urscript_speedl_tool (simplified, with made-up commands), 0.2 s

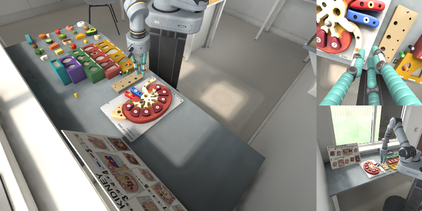R -66 559 634, 1 100 0, -96 1 -29, 21. Base. Camera 653, 3 80 60, 100 -4 0

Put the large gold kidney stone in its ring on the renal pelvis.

speedl(in_tool([0.000, 0.000, 0.000, 0.00, 0.00, 0.00]), a=5)
rq_move(213)
set_base([-0.151, -0.236, 0.29])
